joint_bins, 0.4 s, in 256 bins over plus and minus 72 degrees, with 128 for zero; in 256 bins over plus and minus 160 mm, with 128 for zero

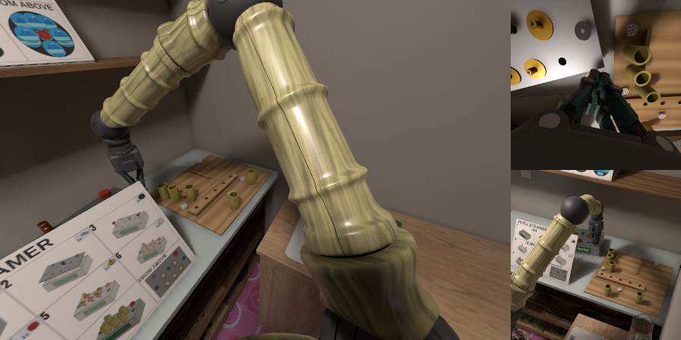R joints 138 8 31 92 -31 -57 34, 779 -31 151, 0 0 -100, 7 -100 0, 4. Torso joints 535. Base. Camera 121 -53 572, 66 -50 -56, -60 -80 0

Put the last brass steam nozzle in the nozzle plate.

124 120 133 122 130 127 132 0 128 128 128 128
